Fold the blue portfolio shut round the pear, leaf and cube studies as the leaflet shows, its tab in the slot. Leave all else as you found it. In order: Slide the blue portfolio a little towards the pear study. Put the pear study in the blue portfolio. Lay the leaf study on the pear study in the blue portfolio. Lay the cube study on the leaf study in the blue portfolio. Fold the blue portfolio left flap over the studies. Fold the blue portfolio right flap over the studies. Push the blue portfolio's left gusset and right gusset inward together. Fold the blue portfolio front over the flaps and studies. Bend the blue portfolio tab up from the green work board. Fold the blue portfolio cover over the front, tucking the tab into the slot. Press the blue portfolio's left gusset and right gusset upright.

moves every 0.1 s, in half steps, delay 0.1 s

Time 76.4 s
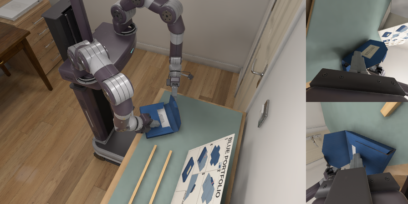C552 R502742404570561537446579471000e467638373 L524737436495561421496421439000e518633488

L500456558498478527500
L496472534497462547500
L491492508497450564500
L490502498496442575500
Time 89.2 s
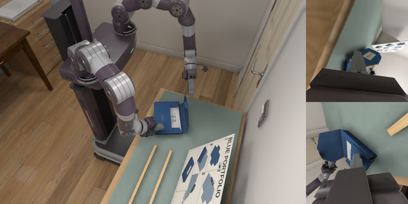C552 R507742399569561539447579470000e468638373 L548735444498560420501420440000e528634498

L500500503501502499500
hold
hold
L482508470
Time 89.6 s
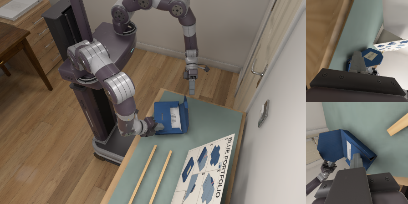C552 R507742399569561539447579470000e468638373 L549735444497561421498421439000e529634498

R499506501 L466518444
L462518445
L467512459
L472502477
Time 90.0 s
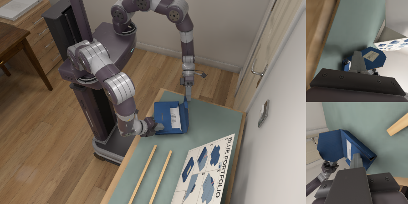C552 R507742399569561539447579470000e468638373 L543738434497561421498421439000e526636491

L475494491
L476490495
L475490496
L469494496
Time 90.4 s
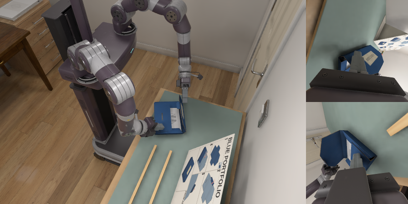C552 R507743399569561539447579470000e468638373 L537737432498561421499421439000e523635487

L468496495
L466500496
L468504498
L468510498
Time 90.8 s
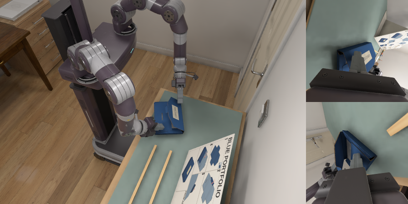C552 R507743399569561539447579470000e468638373 L531737431498561421498421439000e520633485

L470512498
L480508499
R499504501
L499500501
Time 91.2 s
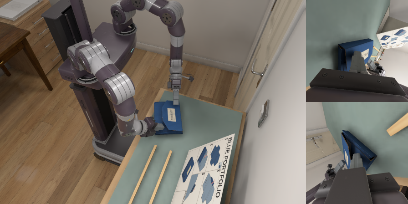C552 R507742399569561539447579471000e468638373 L526739430498561421498421439000e519635483

hold
hold
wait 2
R494502503 L499500501
R491502503
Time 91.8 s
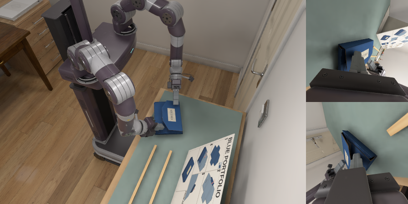C552 R507742399569561539447579471000e468638373 L526739430497561421499421439000e519635483

R491504503 L497502500
L497504500
L497506500
L499506501
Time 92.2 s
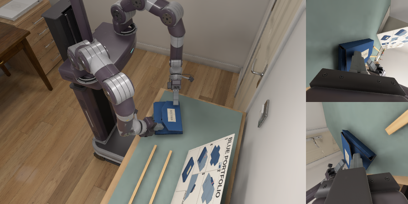C552 R506742399569561539447579470000e468638373 L526740430497561421499421439000e519636483

hold
L499504501501500499500
hold
hold
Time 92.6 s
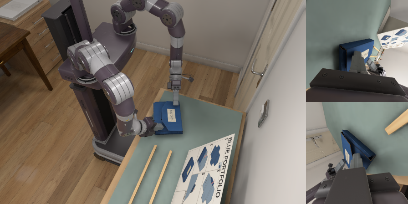C552 R506742399569561539447579470000e468638373 L526740430498561421498421439000e519636483

hold
L497506500
hold
L497506500
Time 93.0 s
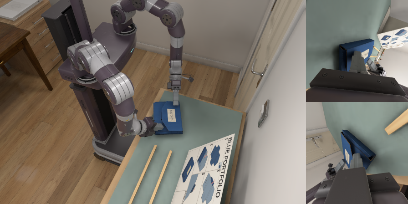C552 R506742399569561539447579470000e468638373 L526741430498561421498421439000e519637483

hold
hold
hold
L499500501
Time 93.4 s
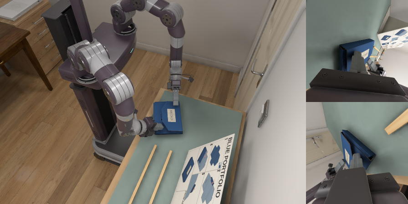C552 R506742399569561539447579470000e468638373 L526741430498561421498421439000e519637483

L499496501
R494504503
R491504503
hold
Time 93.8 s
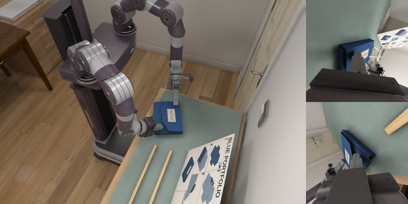C552 R506742399569561539447579470000e468638373 L526740430498561421498421439000e519636483

hold
hold
hold
L499496501
L499494501
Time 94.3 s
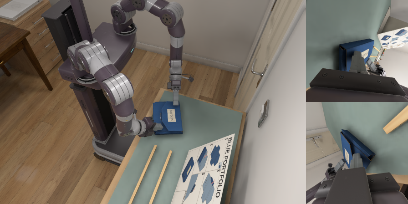C552 R506742399569561539447579470000e467638372 L526740430498561421498421439000e519636483

hold
L497498500
hold
hold
